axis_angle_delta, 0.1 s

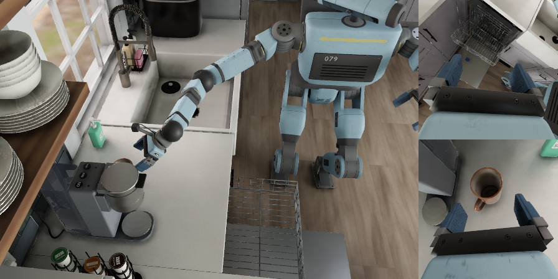R 699 -811 1044, 20 -74 -64, -96 -27 0, 94. L 603 89 1242, 25 -76 -59, -92 -38 10, 94. Camera 1503 -443 2049, -67 -9 -74, -11 99 -2

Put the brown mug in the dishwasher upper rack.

right position: 0.7 -2.3 -1.4; rotation: 0.33 0.05 0.94 2.1
left position: 0.0 0.0 0.0
